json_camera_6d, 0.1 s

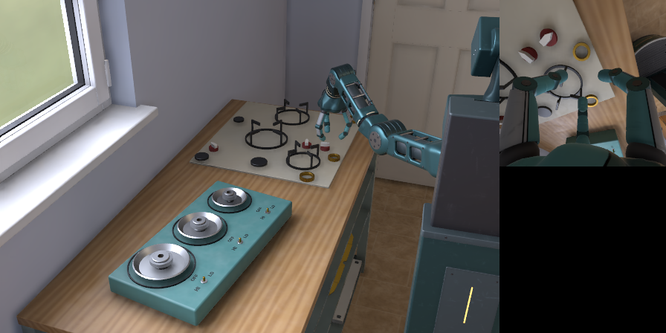R 272 -111 1986, 0 87 49, 18 48 -86, 54, tips 0 -35 152, 31 18 153, -30 18 153. Base. Camera 1004, -1 -87 -49
{"arm": {"position": [0.272, -0.111, 1.986], "rotation": [0.983, -0.092, 0.156, 0.181, 0.482, -0.857], "gripper": 0.054, "thumb": [0.000, -0.035, 0.152], "index": [0.031, 0.018, 0.153], "middle": [-0.030, 0.018, 0.153]}, "base": [0.000, 0.000, 0.000]}

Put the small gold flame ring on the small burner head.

{"arm": {"position": [0.270, -0.111, 1.983], "rotation": [0.983, -0.095, 0.155, 0.182, 0.485, -0.855], "gripper": 0.055, "thumb": [0.000, -0.036, 0.153], "index": [0.031, 0.018, 0.153], "middle": [-0.031, 0.018, 0.153]}, "base": [0.017, 0.000, -0.021]}
